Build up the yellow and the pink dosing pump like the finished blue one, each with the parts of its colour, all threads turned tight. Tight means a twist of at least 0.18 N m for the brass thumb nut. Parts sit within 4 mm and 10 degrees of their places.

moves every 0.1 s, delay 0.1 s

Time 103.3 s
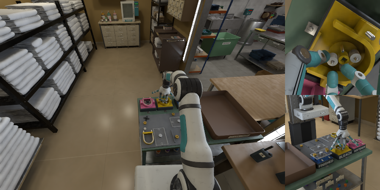C545 R549683430499600499469499405027t500480647i606466635m514519647r488517647l390464631e549574338

R485490475501514500500i504498496r500501500
R478495465500522500500i505498495r501500499l498499498
R474496458500529500500
R473497456500534500500i503499497
R474497456500538500500
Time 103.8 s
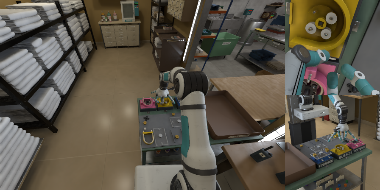C545 R538678414499600501435500424026t500479647i611464631m513518647r487517646l388463630e543559326

R474497457499540500500
R474497458499540500500
R475498458499540500500
R475498457499540500500
R474497457499539500500
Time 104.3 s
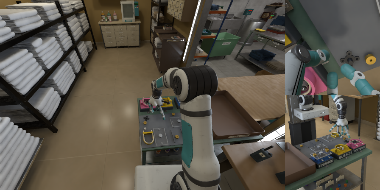C545 R523678390500600501400500491026t500479647i612464629m513518647r487517646l387463629e538547312

R473497456500536501500
R474501457500531501500
R477507461499526500500
R483516471499517500500
R489523481499508501500
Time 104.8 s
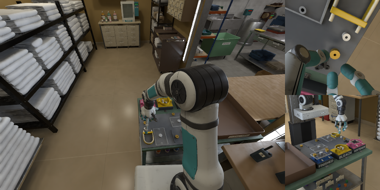C545 R509679368501600501412500548026t500479647i612464629m513518647r487517646l387463629e533542303

R495524489
R498521495
R500512497500500500500
hold
hold
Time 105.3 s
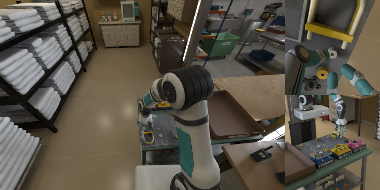C545 R506690363500600500414500552026t500479647i612464629m513518647r487517646l387463629e530545307

R501499499
R501501499
R501510499
R501519499t500502500m499498500r501499500
R501520499t500505500m497495500r503497501
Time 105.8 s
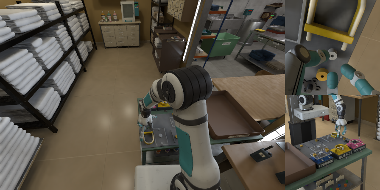C545 R506693363500600500414500552026t500479647i612464629m512517647r487517646l387463629e529548310

R501514500t500505500
R501506499t500505500m496495500r503496500
R501501499t500505500m496495500r503495500
Rt500505500m496495500r503495500
Rt500502498m498498498r501498498
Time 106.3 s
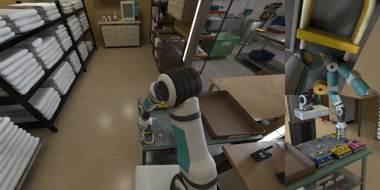C545 R506699363500600500414500552014t500485647i612464629m509512648r491513648l387463629e528550313

Ri498500502l501501501
Rt500502498i497501503l502501502
Ri496501503m499499499l502501502
Ri497501503l503501502
R501497499
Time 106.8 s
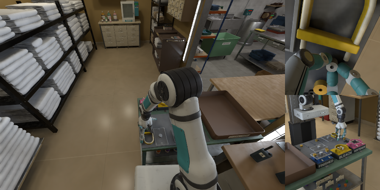C545 R507699363500600500414500552014t500485647i609465632m509512647r490513647l389464631e528550313

R501490499
R502481500i500500499m499498499l501500501
R506474505
R511473512
R519479525500499500500
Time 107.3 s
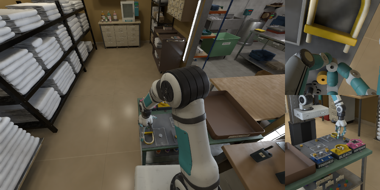C545 R508690365500600500414500552014t500485647i606466635m509512647r490513646l392465633e531545308

R527486536500498500500
R532491541500498500500
R533492542500498500500
R532492542500497500500
R532492542500497500500
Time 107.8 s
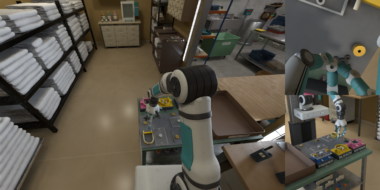C545 R523684386500600499413500548014t500485647i605466636m509512647r490513646l392465634e538550316

R533492542500497499500
R533492542500497499500
R532492542500497500500
R532492542500498500500
R533493542500498499500
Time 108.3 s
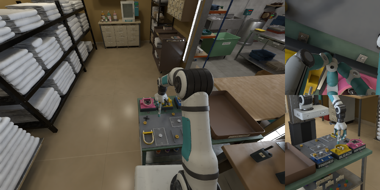C545 R541679411500600498410501543014t500485647i605466636m509512647r490513646l392465634e546561329

R532494541500498499500
R527498535
R522502528501499500500
R514508517
R506513507
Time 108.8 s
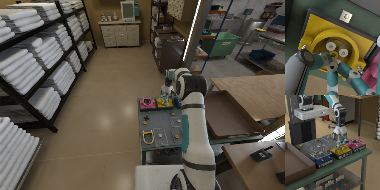C545 R555679430500600497409501541014t500485647i605466636m509512647r490513646l392465634e551575339

R501509501
hold
hold
R501499499
hold
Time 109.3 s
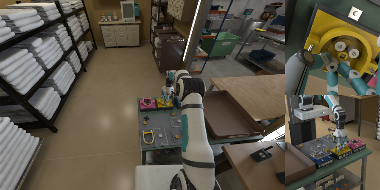C545 R556682431501600498409501541014t500485647i605466636m509512647r490513646l392465634e551577340

R500501499499500499500
R500503499497500499500
R500504500
R501504500
hold
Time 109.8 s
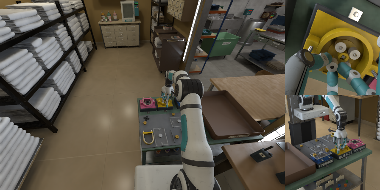C545 R556684431502600495409503541014t500485647i605466636m509512647r490513646l392465634e551580341

hold
hold
R500502499
R500505499t500502499i504499497r501499500
Rt500501500i501500499m499500500
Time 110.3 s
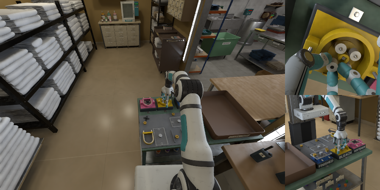C545 R555686431501600495409503541014t500485647i605466636m509511647r490513647l392465634e551580342

Rt500499500i499500500m500501500r500501500
Ri499500501r499501500
Rt500499499i497501502m501502500
Rt500499500r499501500
Rt500497500i498501501m503504501r498503500
